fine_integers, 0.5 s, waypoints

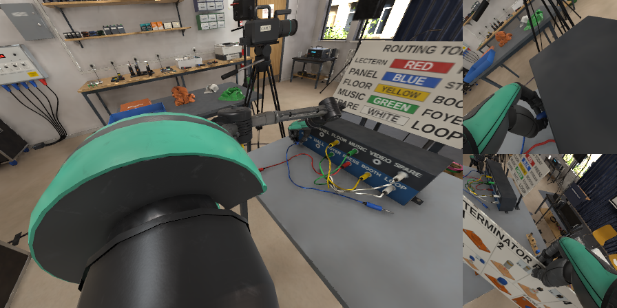R 582 -330 372, -6 0 -100, 71 70 -4, 0, tips 16 40 125, 22 52 126, 5 51 123, -12 49 122, -27 49 108. L 540 535 47, 4 1 -100, 16 -99 0, 9, tips 14 -34 124, 23 -58 125, 7 -59 125, -10 -43 55, -22 -42 51. Base. Head 69 37. Camera 73 81 479, 23 74 -63, 93 -36 -9
58209,-33022,37225,-11920,-28432,368,0,1623,3996,12483,2227,5246,12609,484,5114,12299,-1160,4851,12185,-2722,4949,10835,54045,53455,4703,-31231,-2499,-611,938,1449,-3411,12431,2311,-5824,12499,707,-5875,12462,-1002,-4335,5550,-2171,-4151,5073,0,0,0,12037,6517

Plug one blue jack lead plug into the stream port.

58185,-33016,37325,-11923,-28438,356,2,1782,7299,10867,1806,2858,11398,494,4514,11957,-1101,4177,11825,-2726,4944,10832,54375,53503,4672,-31223,-2509,-630,0,1749,-5310,11832,2167,-4947,12176,507,-4875,11963,-1016,-4365,5528,-2127,-4150,5072,-1,5,0,12026,6512
